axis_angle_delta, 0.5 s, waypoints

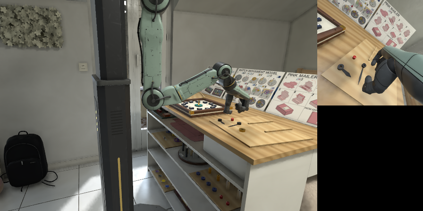R 500 -69 76, 0 1 -100, 100 -4 0, 26, tips 22 25 129, 22 87 130, 8 53 90, -14 48 80. Base. Camera -231 -804 371, 37 90 -25, 93 -38 0

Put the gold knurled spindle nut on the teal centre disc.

position: -0.6 -7.3 -3.8; rotation: -0.32 0.16 0.93 1.7; thumb: 0.0 -0.1 0.0; index: -0.1 0.0 0.0; middle: 0.0 0.0 0.0; ring: 0.0 0.0 0.1
base: 0.0 0.0 0.0
